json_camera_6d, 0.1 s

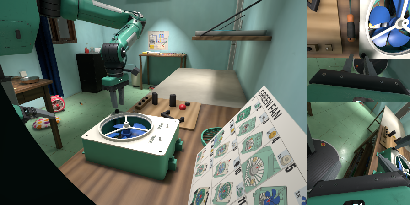R -395 83 583, 28 24 93, 77 -63 -7, 110. L -149 5 723, 2 92 38, -49 34 -80, 32. Base. Camera 1153, -1 -93 -37
{"right": {"position": [-0.395, 0.083, 0.583], "rotation": [-0.570, -0.737, 0.362, 0.771, -0.633, -0.074], "gripper": 0.110}, "left": {"position": [-0.149, 0.005, 0.723], "rotation": [0.872, 0.175, -0.458, -0.490, 0.343, -0.801], "gripper": 0.032}, "base": [0.000, 0.000, 0.000]}

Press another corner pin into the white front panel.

{"right": {"position": [-0.395, 0.082, 0.584], "rotation": [-0.570, -0.737, 0.363, 0.771, -0.633, -0.073], "gripper": 0.110}, "left": {"position": [-0.133, -0.015, 0.765], "rotation": [0.884, 0.161, -0.438, -0.466, 0.341, -0.816], "gripper": 0.032}, "base": [0.000, 0.000, 0.000]}
